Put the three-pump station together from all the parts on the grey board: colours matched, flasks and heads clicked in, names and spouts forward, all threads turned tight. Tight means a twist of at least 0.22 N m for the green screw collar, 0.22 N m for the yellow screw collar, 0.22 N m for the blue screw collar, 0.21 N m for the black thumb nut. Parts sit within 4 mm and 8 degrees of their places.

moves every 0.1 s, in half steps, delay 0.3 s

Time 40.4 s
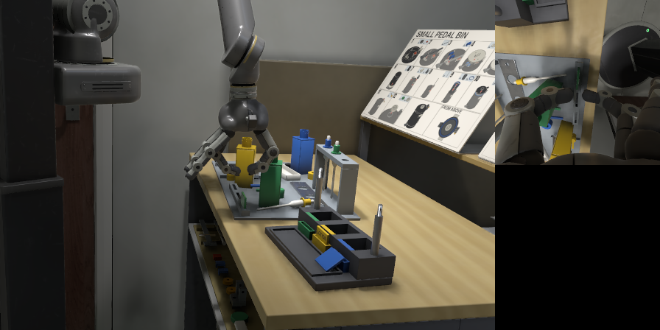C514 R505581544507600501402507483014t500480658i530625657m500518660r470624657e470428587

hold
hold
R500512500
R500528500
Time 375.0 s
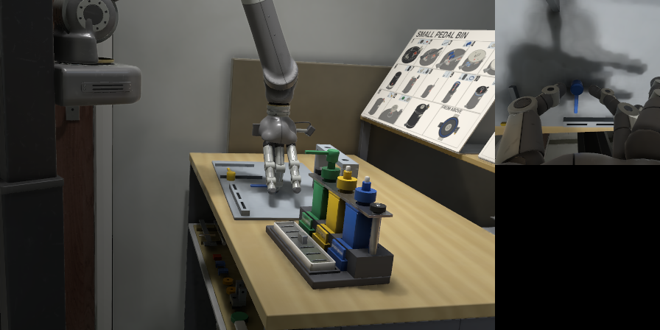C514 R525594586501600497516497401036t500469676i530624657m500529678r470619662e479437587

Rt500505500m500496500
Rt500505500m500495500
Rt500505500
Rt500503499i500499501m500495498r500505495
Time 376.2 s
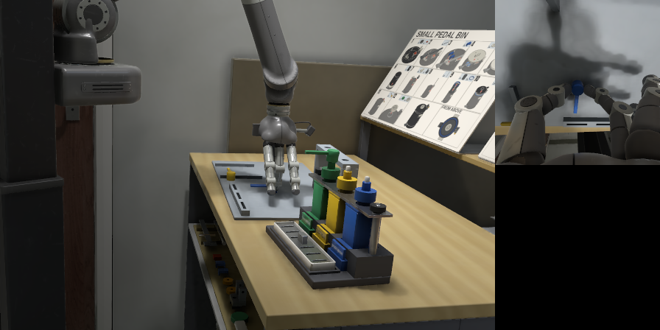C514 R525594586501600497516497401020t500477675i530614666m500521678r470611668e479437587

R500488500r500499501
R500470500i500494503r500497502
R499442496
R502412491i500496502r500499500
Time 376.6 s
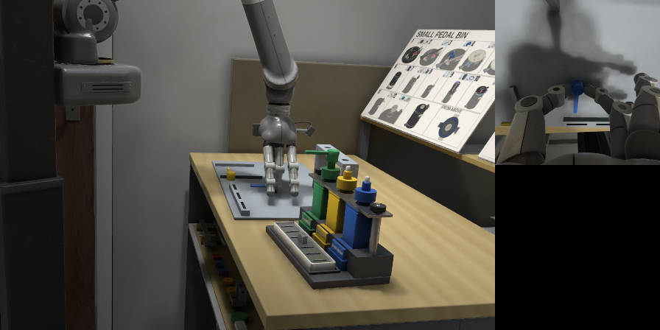C514 R525594586501600497516497401020t500477676i530604672m500521678r470607671e479437587

R506392482i500496502
R511386467498498500500i500496502r500499500
R517394447r500496502
R523408427500498502500
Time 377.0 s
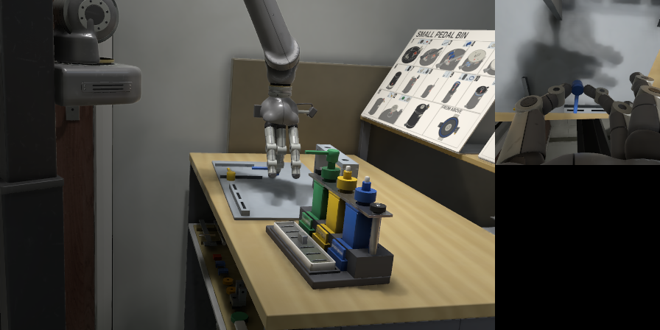C514 R526576584502600497516497401020t500477676i530599675m500521678r470604672e469425583

R529426408500498502500i500498500r500495502
R532446395498496502500
R535462388i500499500m500484494r500496502
R534472386500498500500r500496502
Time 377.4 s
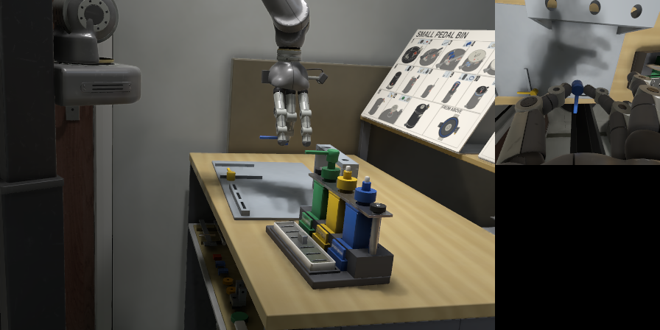C514 R531555569502600497518497402020t500477676i530596676m500521678r470600674e460415573

R536474384500498500500
R535476382500496500500
R536476384498496500500e526510449
R536476384
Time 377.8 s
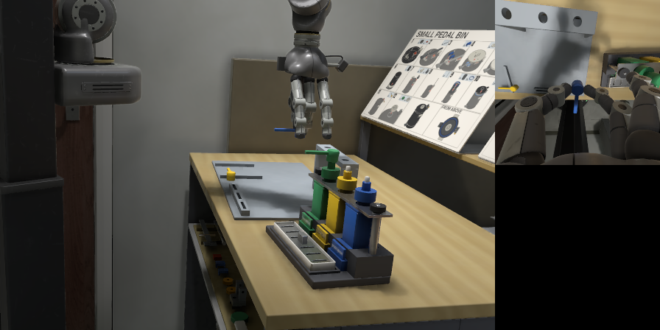C514 R538548544501600497520497402020t500477676i530595676m500521678r470595676e464415562

R534476384500498500500
R534476386500496500500
R536476386
R536476386498498500500
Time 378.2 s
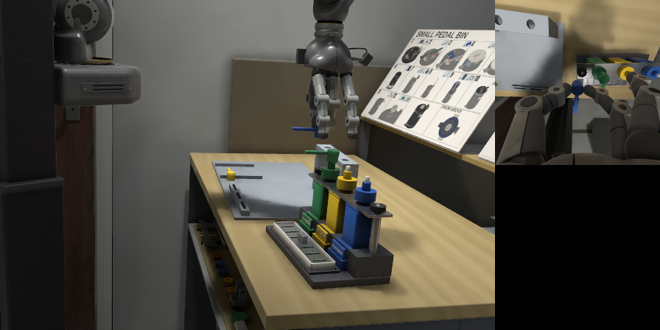C514 R546543519501600497523497403020t500477676i530595676m500521678r470595677e470418551

R536482384500496500500
R536494384500496498500
R530514395
R523538417498498498500
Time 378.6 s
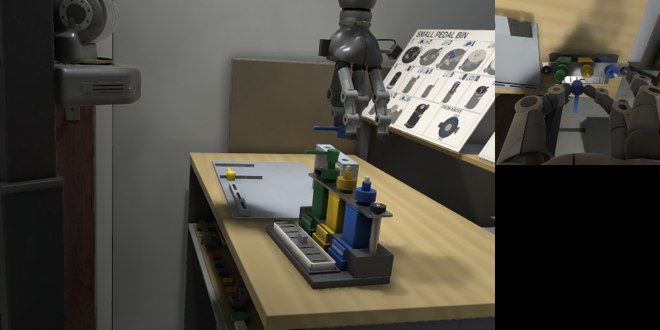C514 R554538493500600497525497403020t500477676i530595676m500521678r470595677e478424540

R515550448
R507546478
R503532495500500498500
R500516502
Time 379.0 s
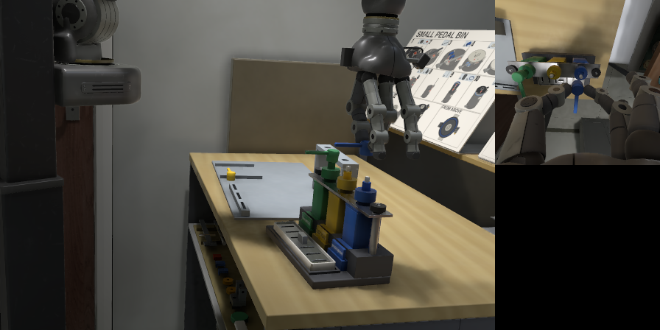C514 R559545475500600497527497404020t500477676i530595676m500521678r470595677e486435529

R500506502
hold
hold
hold
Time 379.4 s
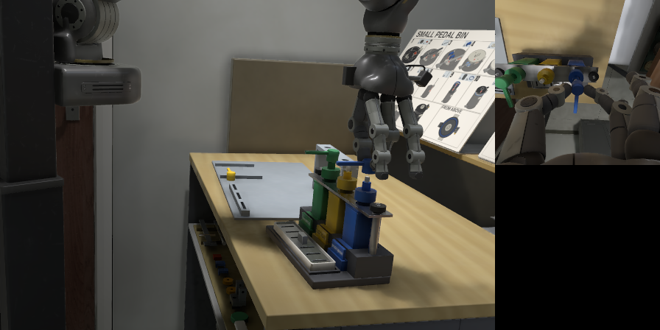C514 R560549474501600497527497404020t500477676i530595676m500521678r470595677e487437528

hold
R498504502498496500500t500517494i500503499m500475489r500503498
R499506504496490501500t500525489m500463481
R501506504i500501500m500462480r500501499
R500506502t500525489i500498501m500461480
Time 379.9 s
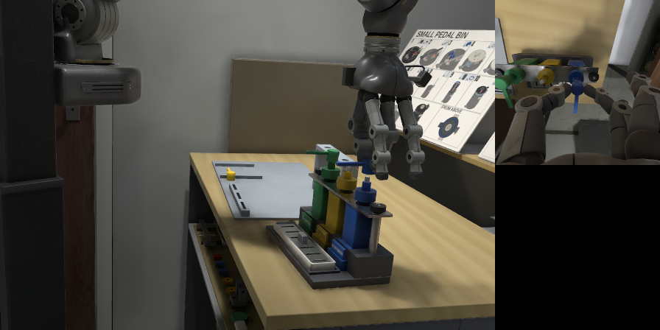C514 R560549474501600496527496404020t500477676i530595676m500521678r470595677e487437529

R498508500r500498501
R498506500
R500506500
R500508500
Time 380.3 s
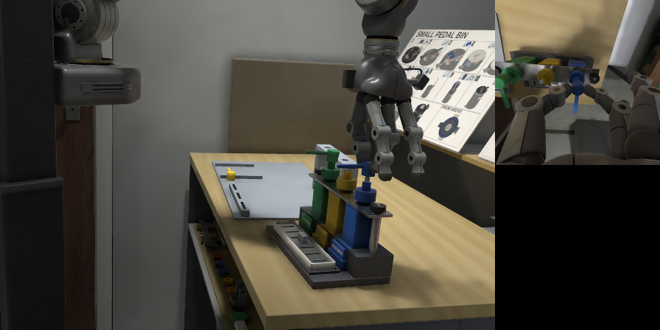C514 R560551475501600495531495405019t500478675i530596676m500521678r470596675e488437529

R500510500
R500512500
hold
hold
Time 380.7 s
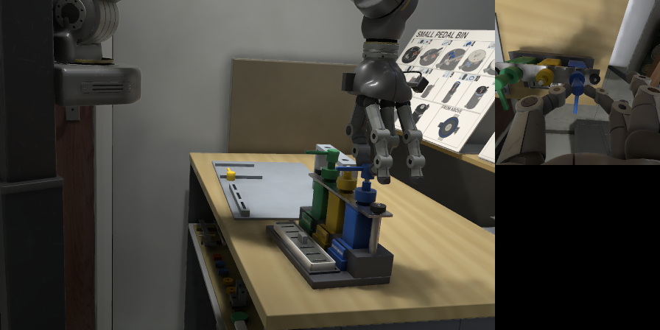C514 R560552475501600495531495405019t500478675i530596676m500521678r470595676e488437529

R498518500
R498528500
R498532500
R500532498
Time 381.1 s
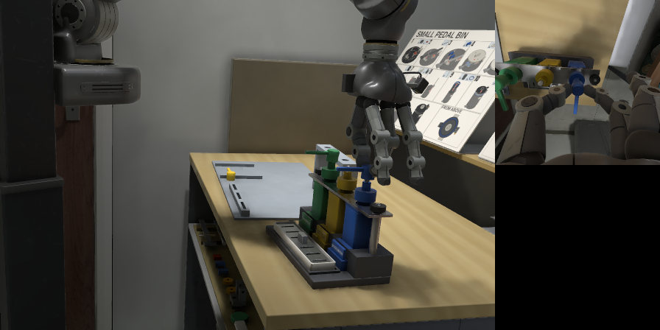C514 R560552475501600495531495405019t500479675i530596676m500521678r470595676e488438529

R498528498
R498520498
R498514498
R498510498
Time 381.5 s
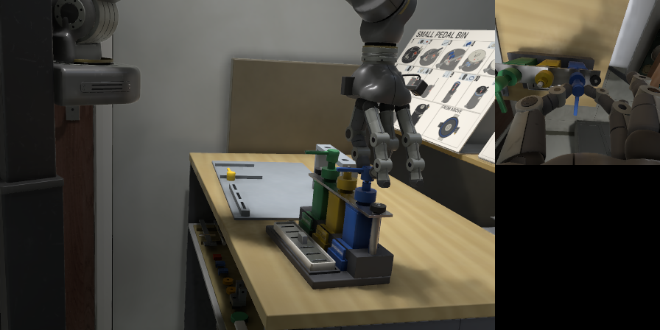C514 R560553475502600495531494405018t500479675i530596676m500521677r470595676e488438529

R498510498
hold
hold
R500500500500500500500
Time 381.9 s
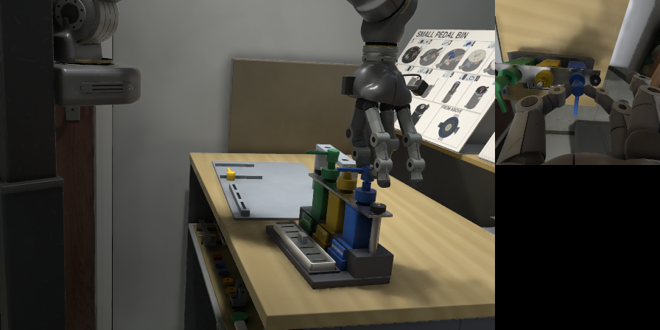C514 R560553475501600495531495405018t500479675i530596676m500521677r470595676e488438529

hold
hold
hold
R500500500
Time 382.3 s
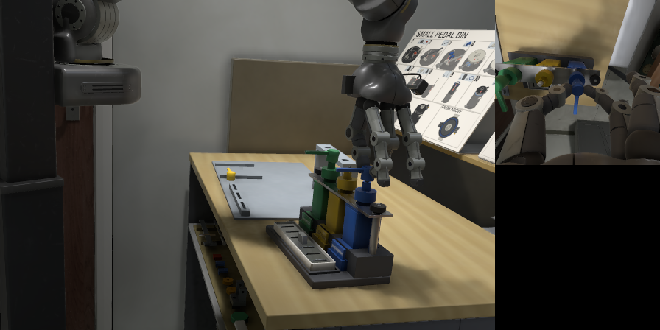C514 R560553475501600495531495405018t500479675i530596676m500521677r470595676e488438529

hold
hold
hold
R500506500t500518493m500472488
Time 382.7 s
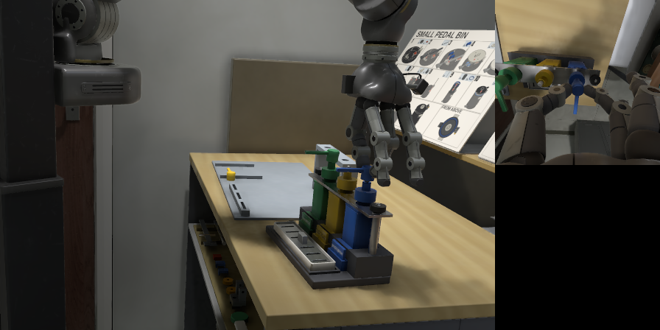C514 R560553475501600495531495405019t500479675i530596676m500521678r470595676e488438529

R498512500t500505498m500491497
R498512500500500502500t500499500m500501500
Rt500498500m500502500
Rt500496500m500502500
Rt500495500i500502499m500503500r500502499
Rt500493500i500515492m500505500r500515492
Ri500519489m500504500r500520489
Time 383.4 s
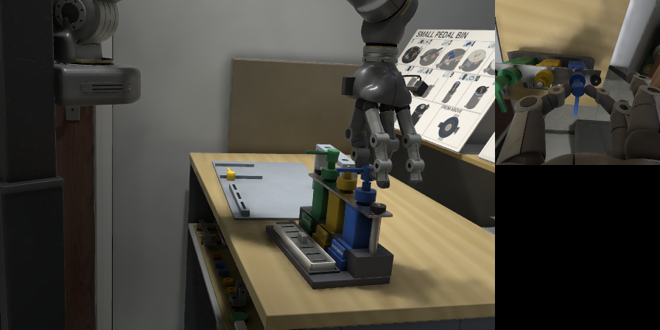C514 R560554475500600495531495405023t500477675i530596676m500523678r470595676e489438529

R500498500t500503500i500525483m500496500r500526483
R500482500t500504500m500495500
R500466498502500500500
R501468494506500501500t500504501m500495500
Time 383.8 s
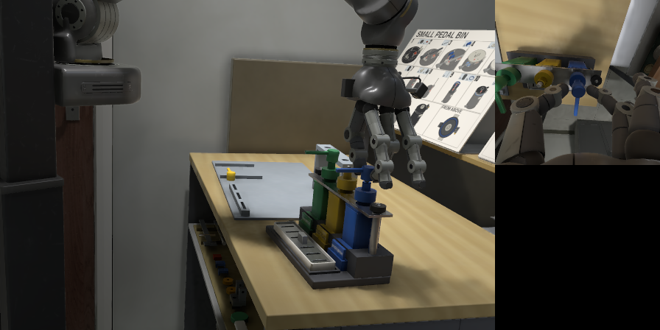C514 R560554475500600495531495405034t500471675i530611668m500528678r470611667e489438529

R502478489509500502500
R502490491506500501500t500504500m500495500
Rt500505500m500495500
Rt500505500m500495500
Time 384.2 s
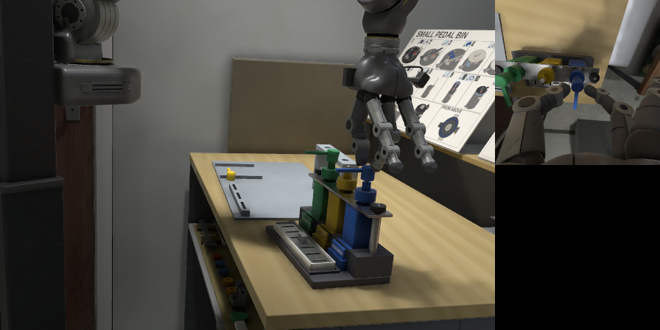C514 R560549474500600498531498405022t500476676i530624657m500521678r470624658e487437527

Rt500505500m500495500
Rt500505500m500495500
Rt500505500m500495500
Rt500505500m500495500
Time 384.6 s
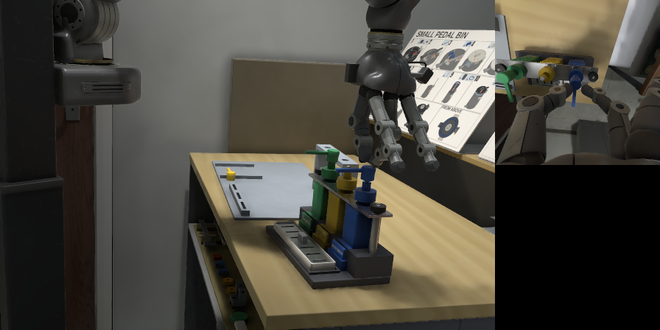C514 R560548473500600500531500405011t500481676i530625657m500515678r470624658e487437526

Rt500505500m500495500
Rt500505500
Rt500503499m500496498r500501499
R500502500t500512494i500497502m500481490r500498501
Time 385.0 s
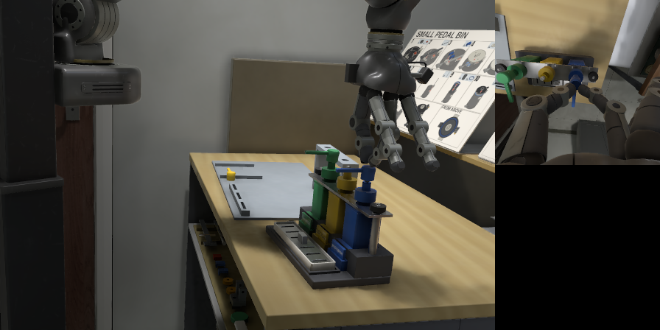C514 R560548473500600500531500405000t500486676i530625657m500510678r470624658e487437526

R500506500t500508496i500491508m500487494r500490508
R500512500t500502499i500493506m500495499r500489509
R498516500i500492506m500496499r500496503
R498522500t500501499i500496503r500502498
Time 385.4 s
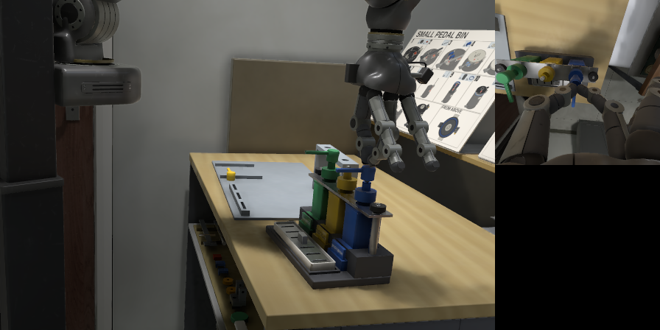C514 R560548473500600500531500405000t500489675i530622659m500507677r470620661e487438526

R500528500t500511495i500501499m500482491r500505496
R500534500t500521489i500503497m500468481r500504497
R500536500t500527486i500501499m500461475r500502498
R500532500i500499500r500499500
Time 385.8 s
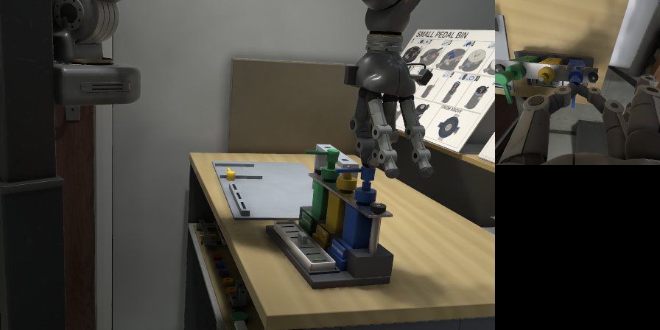C514 R560549473501600500531499405000t500488675i530611668m500507677r470610669e488438526

R500518498i500499500r500499501
R500508498r500501499
R500498498i500503498
R500490498
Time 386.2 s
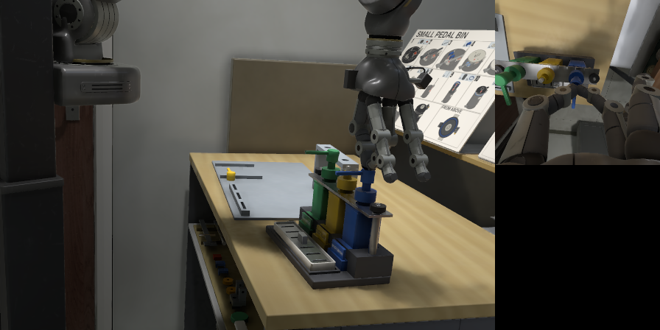C514 R560550473500600500531500405000t500490674i530606671m500506676r470606671e488439526

R500486500r500503498
R500488502
hold
hold
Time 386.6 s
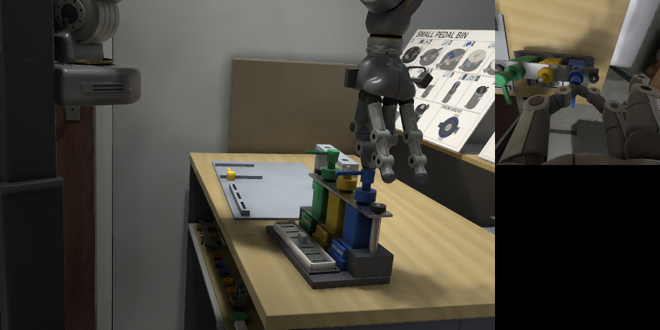C514 R560549473500600500531500405000t500490674i530604673m500506677r470603673e487438526

hold
hold
R500480500t500520489i500505496m500467479r500505496
R497458505500498500500t500503496m500489492r500510493
R485446532500490500500t500482500i500514490m500517500r500518487
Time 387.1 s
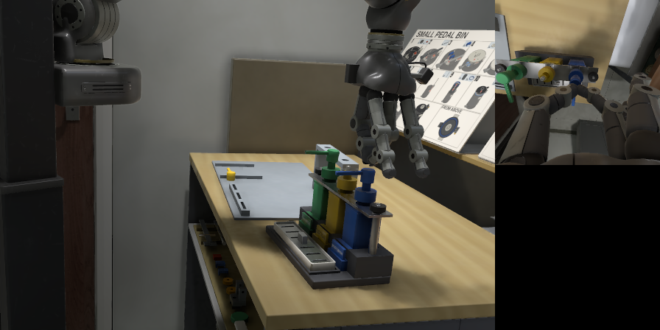C514 R560548473500600500531500405000t500490674i530605673m500506677r470604673e487437526

R467450567500480500500t500475501i500522483m500527502r500516488
R457474593500472500500i500518485
R450504607500468500500t500487501i500509492
R450524609500468502500i500503497m500505500r500505496
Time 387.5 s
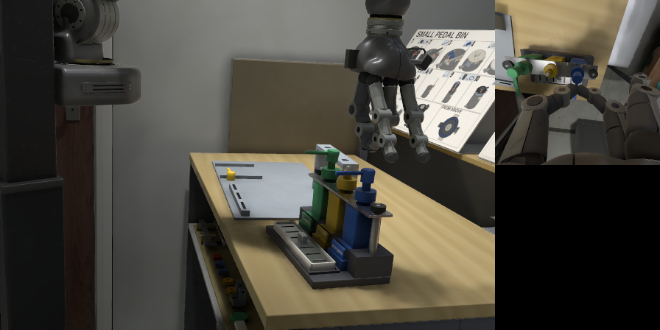C514 R558539478501600500536500407007t500482674i530611669m500513676r470614666e481429531

R450530609500468502500t500499500m500501500
R450534609500468500500r500505496
R448534610502468500500m500499500r500505496
R450532607502468500500
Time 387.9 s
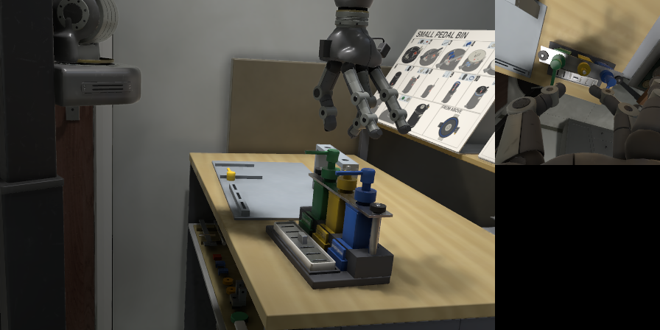C514 R547540501501600500557499418044t500465675i530624657m500533678r470619662e471418541

R450532607500468500500
R450534609500468500500t500501501m500499500
R450534609500468500500
R450534607500468500500t500501500
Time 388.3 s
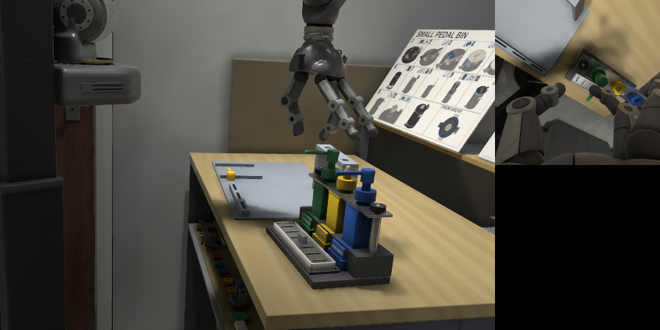C514 R536548525502600500576498435043t500465675i530624657m500532678r470624658e463413548

R450534607500468502500t500501500
R450532607500468500500
R450532607500468500500
R448534608502468500500
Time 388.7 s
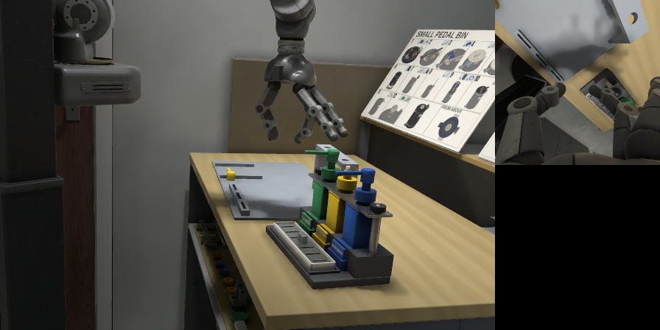C514 R525556549502600500590498456042t500466676i530624657m500531678r470625657e459411555

R450534607502468500500
R450534607500468500500
R450534607500468500500
R450538607500468500500
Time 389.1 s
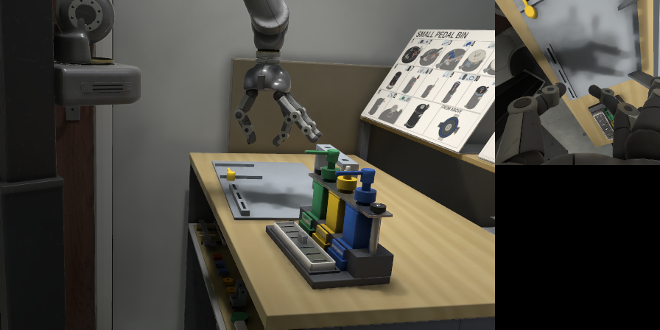C514 R513563573503600500598497479041t500467676i530624657m500531678r470625657e458412564

R451540603500470498500
R458546589500474498500
R467548573502478500500
R479544545502486500500
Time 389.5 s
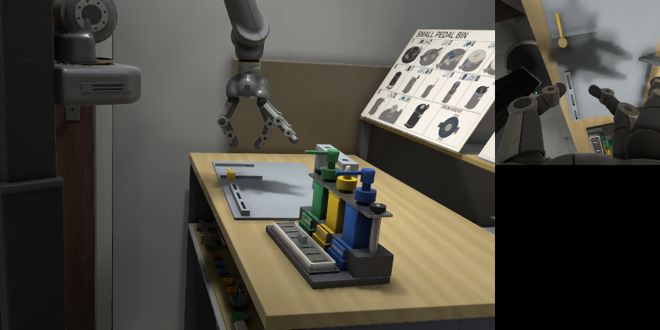C514 R503571596503600500600497504041t500467676i530624657m500531678r470625657e458416578

R492534520502494500500
R497520505
R500510500
hold
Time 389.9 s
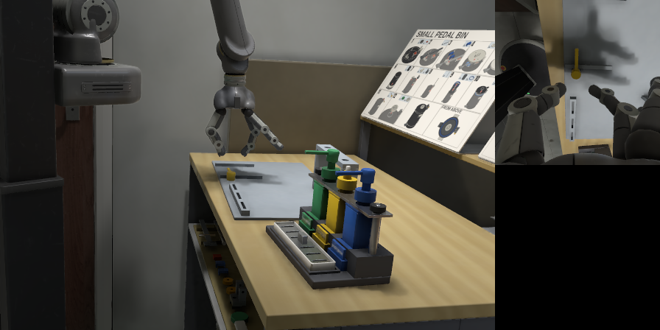C514 R496581610504600500598496517041t500467676i530624657m500531678r470625657e461422587

hold
hold
R500514498
R500530500
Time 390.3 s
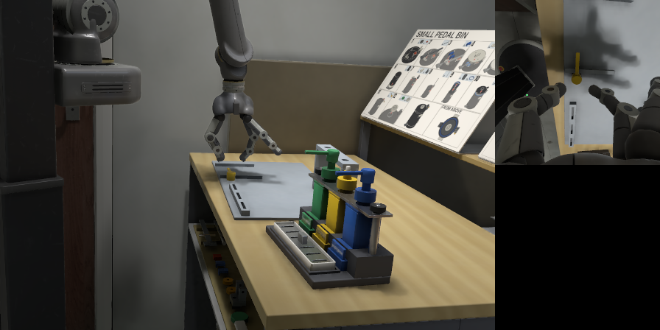C514 R496583610504600501598496518041t500467676i530624657m500531678r470625657e462423587

R500540502
R500542500
R500534500
R500522500
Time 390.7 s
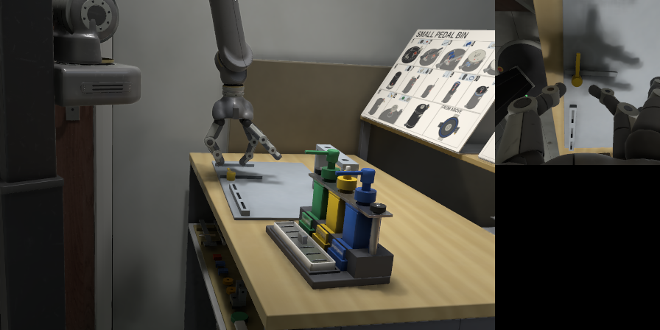C514 R496589610504600501598496517041t500467676i530624657m500531678r470625657e465427590

R500512500
R500506500
hold
hold
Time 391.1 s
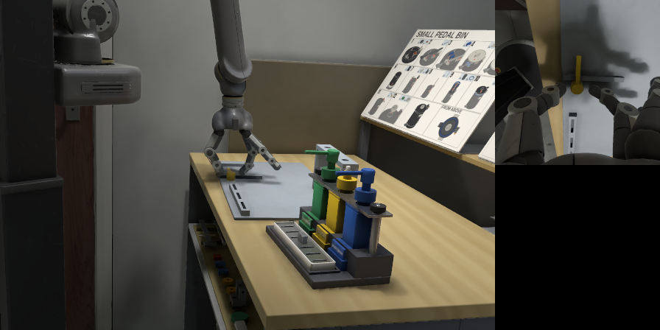C514 R496594610504600501598496517041t500467676i530624657m500531678r470625657e469431593

hold
Rt500505500m500495500
hold
Rt500505500m500495500
Rt500505500m500495500
Rt500505500m500495500
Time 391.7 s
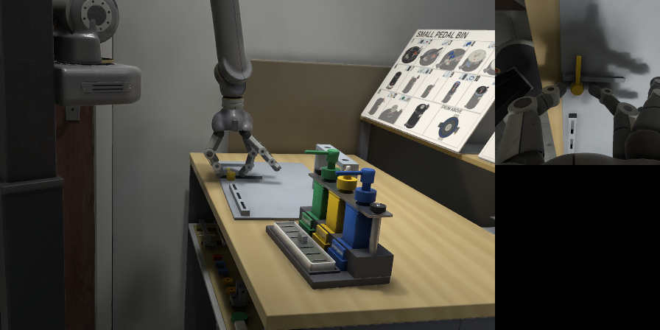C514 R496595610504600501598496517037t500469676i530624657m500529678r470625657e469431593

Rt500505500m500495500
Rt500505500m500495500
Rt500501500m500499500
Rt500504498i500498502m500493497r500498502
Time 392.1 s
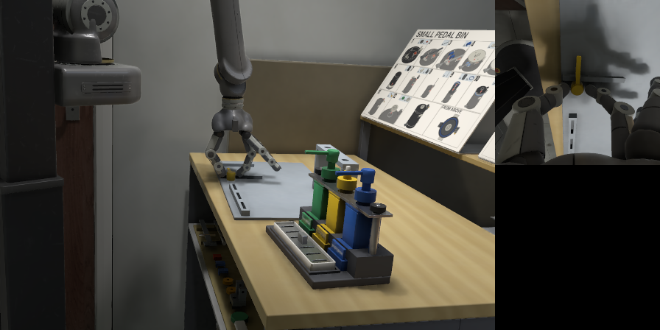C514 R496595610504600501598496517025t500475676i530624657m500523678r470625657e469431593

Rt500508497i500493506m500487495r500493506
Rt500510496m500483493
Ri500492506m500484494r500492506
Rt500510497i500492506r500492506
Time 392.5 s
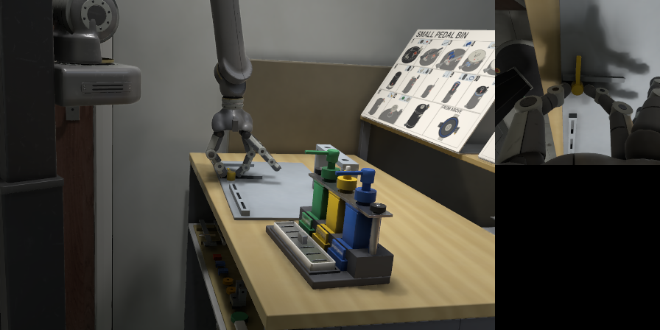C514 R496595610504600501598496517021t500476676i530622659m500521678r470623659e469431593

Ri500492506r500492506
Ri500492505r500492505
Ri500492505r500492505
Ri500492505r500492505
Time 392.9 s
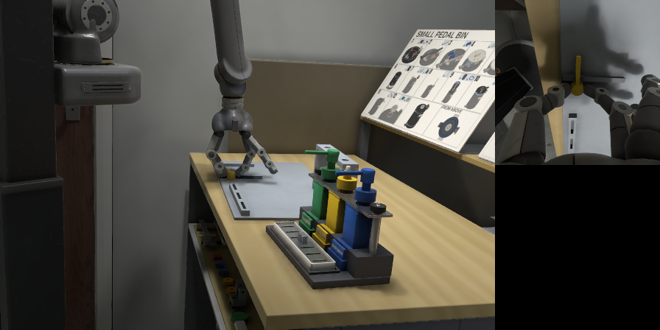C514 R496595610504600501598496517020t500477676i530612667m500520677r470613667e469431593

R500488498i500492505r500492505
R502470498500498500500
R510450481500492500500
R523434454498482500500
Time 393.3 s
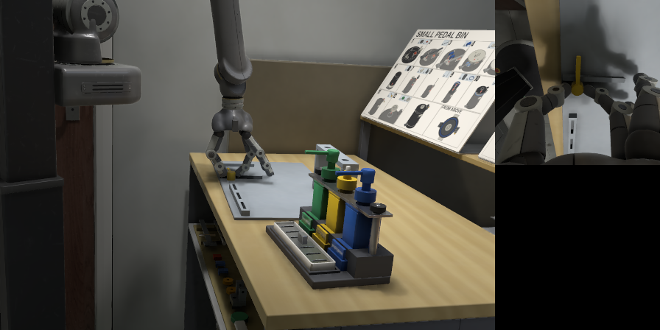C514 R496594610504600501598496518020t500477676i530602673m500520677r470603673e468430592

R536430429498472502500e496450405
R544438411498464502500
R550448401500460502500
R548454401500460502500
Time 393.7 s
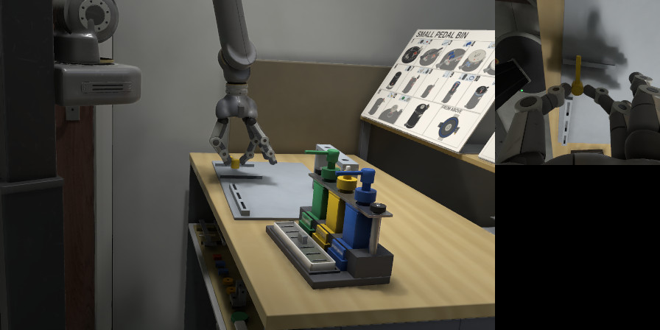C514 R500581601504600501595496530020t500477676i530599675m500520677r470600675e465421579

R548458401498460502500
R551458399498460500500
R553458396500458500500
R551456397500458500500
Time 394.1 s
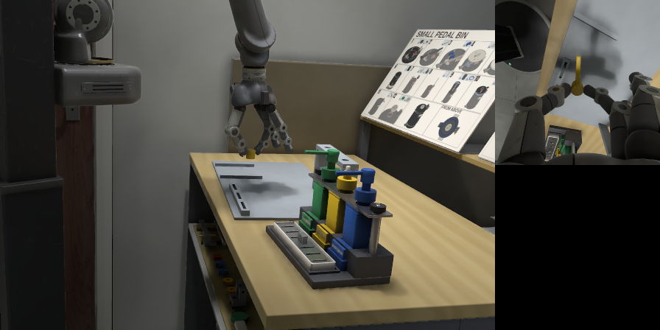C514 R511570579502600502581497558020t500477676i530599675m500520677r470599675e465415557

R551458397498458500500
R551458399498458502500
R551458399500458502500
R553458394500458500500
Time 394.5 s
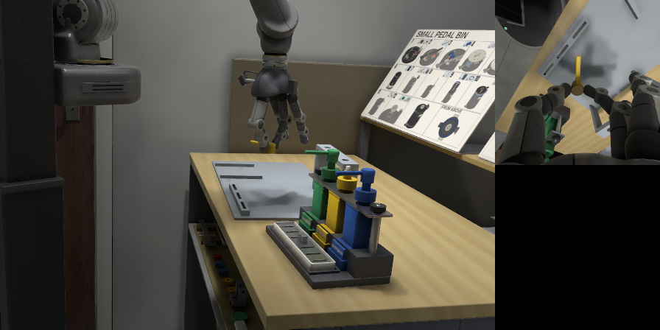C514 R523560556502600502559497581020t500477676i530599675m500520677r470599675e462413541

R551458395500458500500
R551458399500458500500
R551458399500458500500
R551458397500458500500
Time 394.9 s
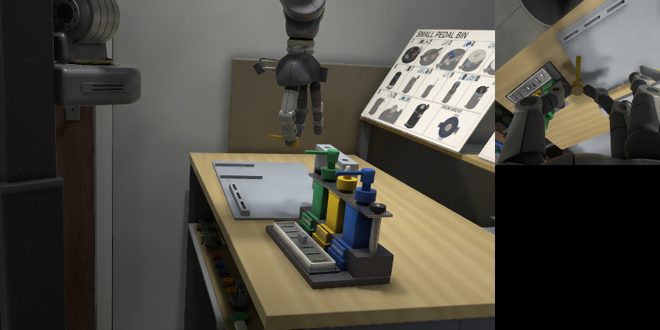C514 R534551534500600503530497595020t500477676i530599675m500520677r470599675e462414528

R553462396500458498500
R553472394500458498500
R548492401500460500500
R540522420500466500500
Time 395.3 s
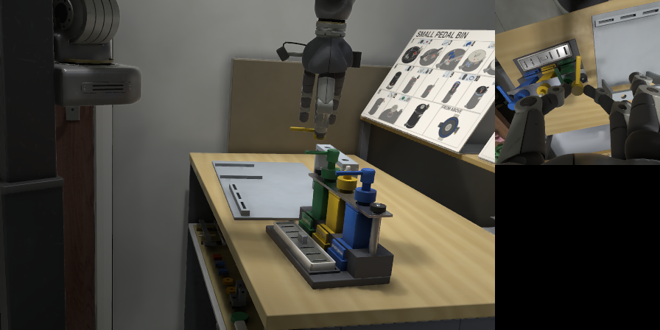C514 R545542511499600504499496600020t500477676i530599675m500520677r470599675e463419517

R529542447500478500500
R513542475498490498500
R503532495
R498518502
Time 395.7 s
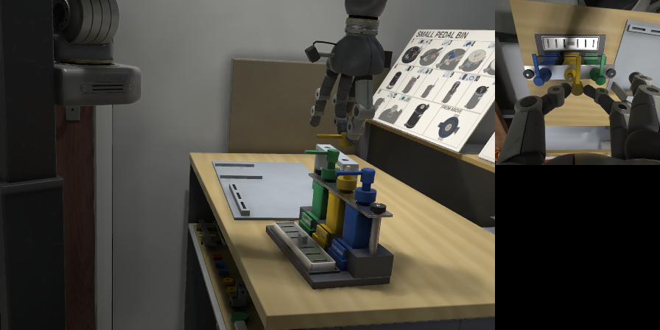C514 R554545493498600504474495596020t500477676i530599675m500520677r470599675e470429507

hold
R500502500500500500500
hold
hold
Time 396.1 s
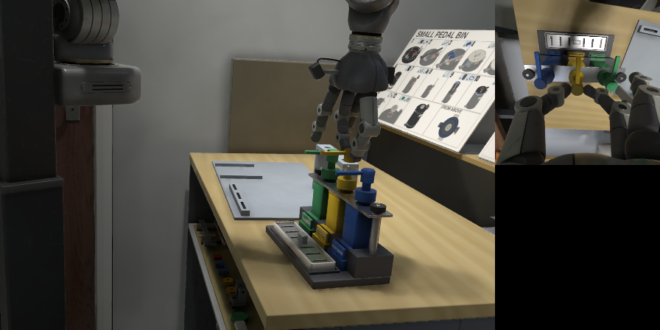C514 R555549492498600503473497596020t500477676i530599675m500520677r470599675e472431506

R498506500498502500500t500513495m500481493r500501499
R498510498t500521491i500501499m500469486r500502499
R498510498498502500500t500526488i500500499m500463481r500500499
R500506500i500499500r500499500
R500504502i500496501r500498501
